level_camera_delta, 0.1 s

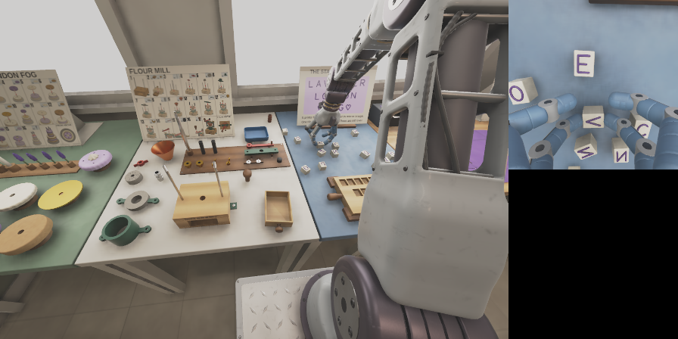R 289 463 607, 0 100 0, 100 0 10, 33, tips 18 -25 131, 18 24 131, -18 20 148, -18 -21 148. Base. Camera 489, 0 73 68, 100 0 0

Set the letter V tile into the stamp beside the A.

R500500500500500500501t500500500i500500500m500494498r500507498 B500500500
